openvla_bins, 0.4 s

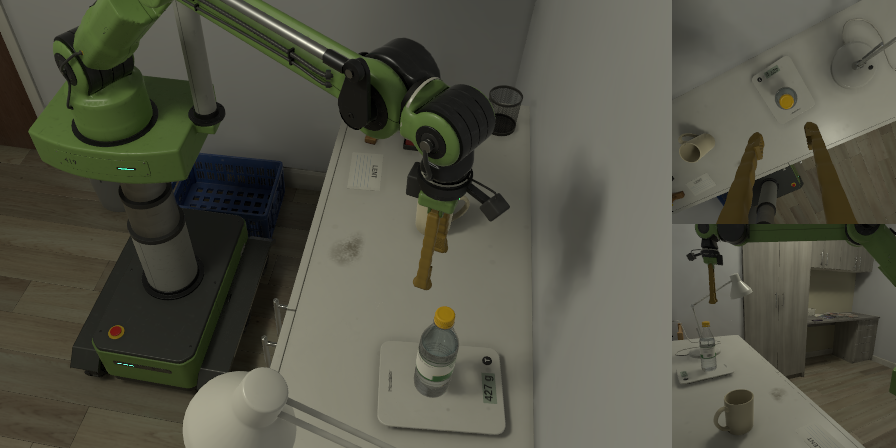R 140 55 960, 1 67 74, -41 68 -61, 60. Camera 1078, 0 -67 -74

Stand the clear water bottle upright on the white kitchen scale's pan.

done
